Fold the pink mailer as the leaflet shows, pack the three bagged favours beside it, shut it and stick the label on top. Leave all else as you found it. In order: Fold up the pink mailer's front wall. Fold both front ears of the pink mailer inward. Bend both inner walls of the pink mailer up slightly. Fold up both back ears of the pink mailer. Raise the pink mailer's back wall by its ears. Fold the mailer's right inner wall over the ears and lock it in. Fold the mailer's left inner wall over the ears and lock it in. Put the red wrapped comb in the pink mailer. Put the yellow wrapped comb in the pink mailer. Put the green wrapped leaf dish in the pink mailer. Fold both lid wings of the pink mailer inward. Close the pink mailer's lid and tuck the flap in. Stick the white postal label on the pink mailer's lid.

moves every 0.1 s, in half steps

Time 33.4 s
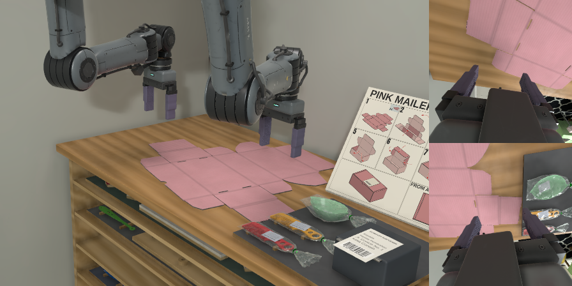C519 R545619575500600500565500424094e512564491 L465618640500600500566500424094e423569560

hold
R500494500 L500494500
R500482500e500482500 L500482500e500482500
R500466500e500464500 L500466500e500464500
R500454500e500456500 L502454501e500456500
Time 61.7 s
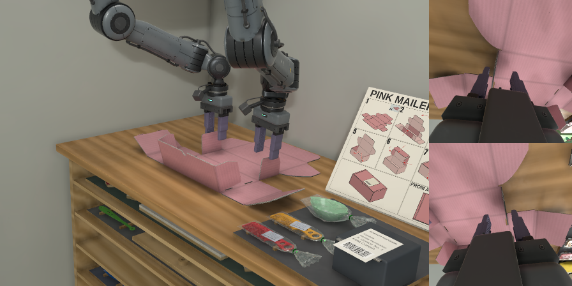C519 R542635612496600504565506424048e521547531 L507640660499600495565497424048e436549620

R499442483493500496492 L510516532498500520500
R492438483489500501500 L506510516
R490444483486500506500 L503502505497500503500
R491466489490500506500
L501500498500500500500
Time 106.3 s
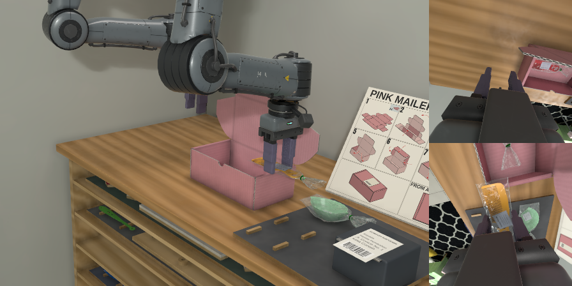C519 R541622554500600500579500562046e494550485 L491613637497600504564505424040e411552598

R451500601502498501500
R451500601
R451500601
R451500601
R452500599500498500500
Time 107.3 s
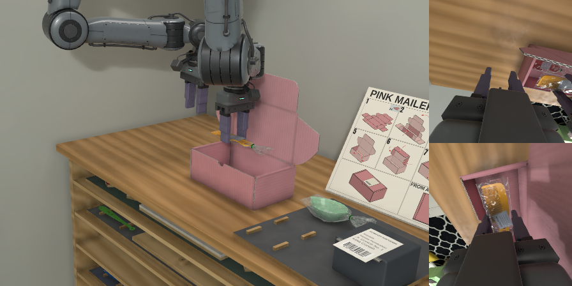C519 R518622600501600500578500563046e508552514 L491613638497600505564506424040e411552598

R501500498
R500504500500498500490
R500532500
R500564500
R502576499
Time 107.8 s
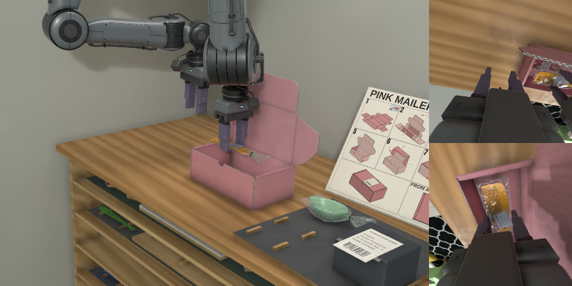C519 R518630600500600500577500564046e511552515 L491613637497600504564505424040e411552598

R501574498
R500570500
R500564500
R500550500
R500534500500500500514
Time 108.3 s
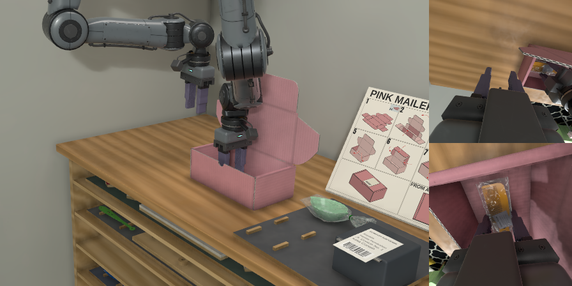C519 R518648600500600500577500564046e516550521 L491613637497600504564505424040e411552598

R500518500
hold
hold
R500492500
R499458502
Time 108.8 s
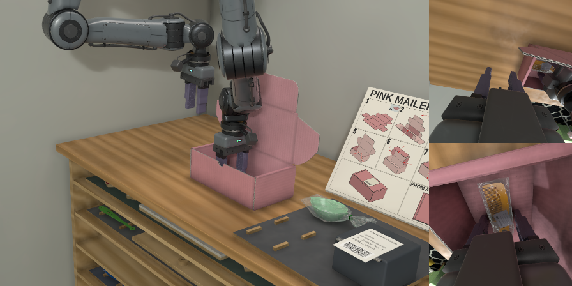C519 R518650600500600500577500564060e516550522 L491613637497600504564505424040e411552598

R500420500
R501404498
R501406496499500502503
R510418486
R523436469500500500508
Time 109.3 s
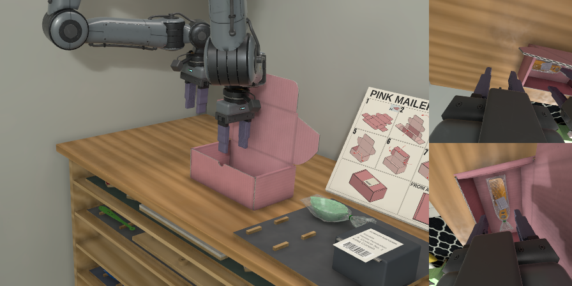C519 R519626599500600500577500564060e509552513 L491613638497600504564505424040e411552598

R541464443500498500500
R555486422498496499514
R562496413498494499500
R564500414500494500505
R562500413500496500500
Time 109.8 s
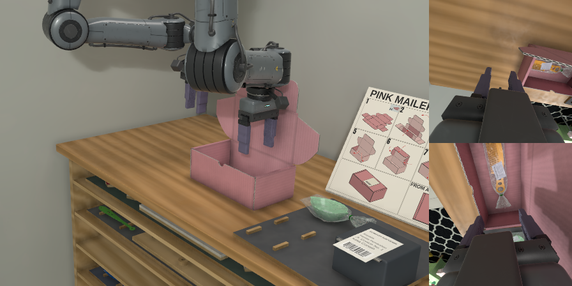C519 R533621579500600500575500567079e503553499 L491613637497600504564505424040e411552598

R562498413498496499506
R562498413498496499500
R562500413500496500505
R566500413500494500500
R569500416498494499504
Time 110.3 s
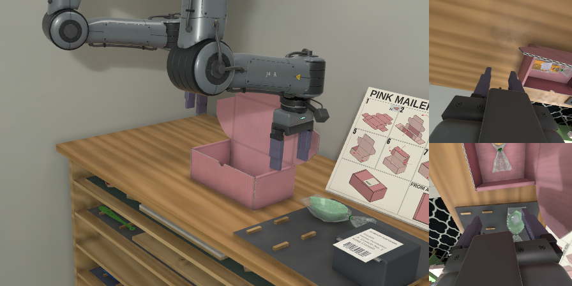C519 R551621555499600500571500570090e496552494 L491613637497600504564505424040e411552598

R567502438
R563504468501498498500
R561512505501498498500
R557524526
R548540513
